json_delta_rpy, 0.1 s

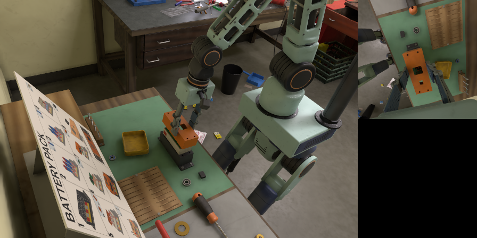R 362 -79 138, 9 -4 -99, 100 0 9, 53. Base. Camera 790 469 795, -44 -60 -67, -85 51 11

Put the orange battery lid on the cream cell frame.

{"arm": {"position": {"x": 1.0, "y": 0.2, "z": -4.3}, "grip": 0.32}}
